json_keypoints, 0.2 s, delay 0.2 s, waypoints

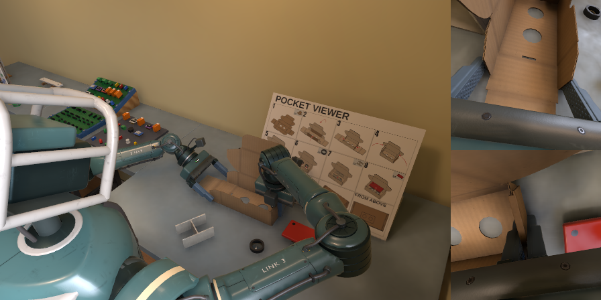R 521 -161 23, 14 0 -99, 5 -100 0, 6. L 515 45 18, 5 -86 -51, -100 -6 0, 102. Base. Camera -78 -476 744, 62 51 -60, 59 -80 -7
{"right": {"points": [504.4, -161.5, 141.7, 520.2, -148.4, 22.8, 521.4, -174.0, 22.9]}, "left": {"points": [508.2, 148.1, 79.3, 453.5, 41.5, 17.6, 575.7, 49.3, 17.5]}, "base": [0.0, 0.0, 0.000]}

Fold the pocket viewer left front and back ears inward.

{"right": {"points": [504.4, -161.2, 142.0, 520.1, -151.0, 23.0, 521.2, -171.0, 23.1]}, "left": {"points": [508.2, 147.1, 78.7, 473.6, 42.3, 17.4, 551.8, 45.8, 17.3]}}
